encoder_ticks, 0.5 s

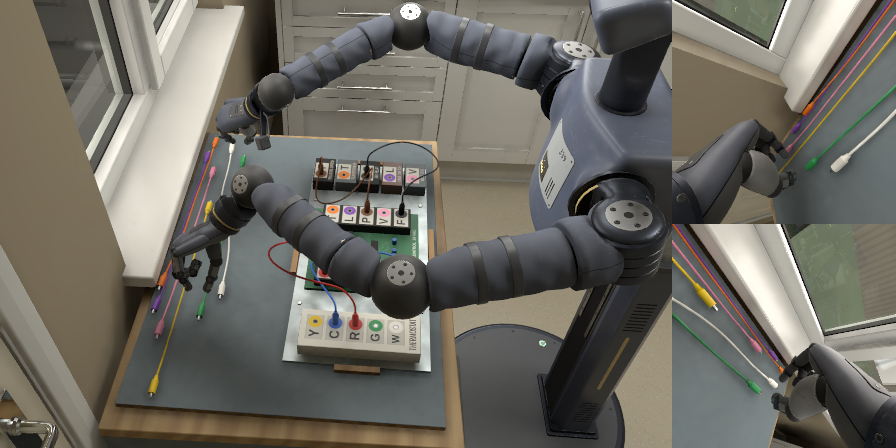R joints 97 21 -112 60 61 -63 43, 747 -240 82, 1 -44 -90, 100 0 0, 9, tips 15 30 124, 16 64 126, 6 44 74, -9 40 66, -21 39 59. L joints 80 16 -76 57 34 -78 33, 745 185 83, 0 44 -90, -100 0 0, 9, tips 15 -30 124, 15 -63 125, 6 -44 74, -10 -40 66, -21 -39 59. Torso joints 631. Base. Camera 445 889 977, 5 -70 -71, -100 -8 1
3150,2290,769,2727,2738,1333,2536,9,15,30,124,16,64,126,6,44,74,-9,40,66,-21,39,59,2957,2227,1179,2694,2438,1155,2428,9,15,-30,124,15,-63,125,6,-44,74,-10,-40,66,-21,-39,59,631,0,0,2048

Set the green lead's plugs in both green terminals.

3098,2170,696,2649,2605,1231,2538,9,15,30,124,15,64,126,6,44,74,-9,40,66,-21,39,60,2953,2143,1032,2627,2328,1126,2413,9,15,-30,125,15,-64,125,6,-44,75,-10,-40,65,-21,-39,60,631,0,0,2048
